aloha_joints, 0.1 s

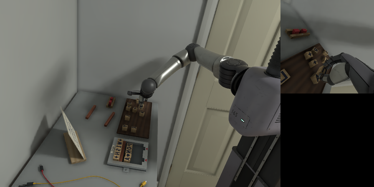R joints 74 90 76 113 49 92 -40, 317 -458 868, -1 -5 -100, -29 -95 5, 21, tips 13 23 104, 20 56 105, 5 57 105, -8 35 48. Torso joints 824. Base. Camera 681 500 1495, -30 -82 -48, -95 27 14
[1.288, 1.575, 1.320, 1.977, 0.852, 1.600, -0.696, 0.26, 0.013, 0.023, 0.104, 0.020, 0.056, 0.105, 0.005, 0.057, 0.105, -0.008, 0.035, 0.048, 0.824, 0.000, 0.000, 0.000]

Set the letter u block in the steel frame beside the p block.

[1.268, 1.436, 1.401, 1.911, 1.022, 1.762, -0.489, 0.07, 0.014, 0.032, 0.102, 0.020, 0.052, 0.104, 0.005, 0.054, 0.104, -0.008, 0.035, 0.048, 0.822, 0.000, 0.000, 0.000]
